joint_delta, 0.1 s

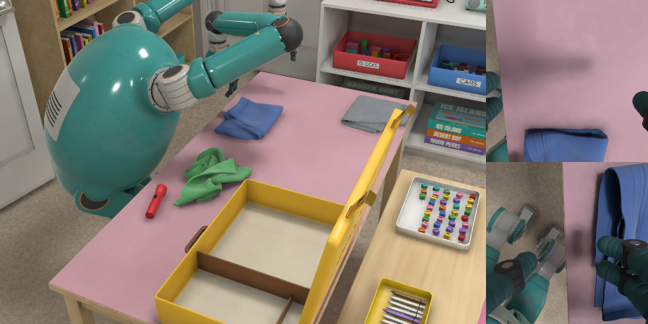R joints 141 48 -81 131 108 -79 163, 314 -13 82, 1 0 -100, 63 -77 1, 48, tips 0 -33 145, 12 32 147, -12 32 147. L joints 139 47 -84 82 -71 92 15, 553 36 140, 0 0 -100, 64 -77 0, 109, tips 0 64 145, 12 -62 147, -12 -62 147. Torso joints 295. Base. Camera -351 -1572 978, 35 74 -58, 90 -44 -1

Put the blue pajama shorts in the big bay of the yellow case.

R516513510492526490496500t500500500i500500500 L501500500500500500500501t500500500i500500500m500500500 B500500500
